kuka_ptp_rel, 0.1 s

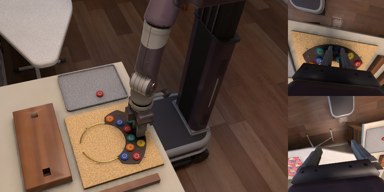R joints -9 27 20 130 0 3 9, 318 -145 234, 0 0 -100, 0 100 0, 94. L joints 36 57 49 60 0 14 -36, 367 409 31, 0 0 -100, 0 100 0, 24. Torso joints 928. Base. Camera 639 991 924, -29 -60 -75, -93 36 7

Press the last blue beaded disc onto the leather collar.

R: PTP_REL {A1 -0.05, A2 0.06, A3 -0.04, A4 -0.11, A5 -0.02, A6 0.12, A7 0.08}
L: PTP_REL {A1 -0.13, A2 0.43, A3 -0.14, A4 -0.31, A5 -0.02, A6 0.04, A7 0.16}
L: GRIP(0.4)
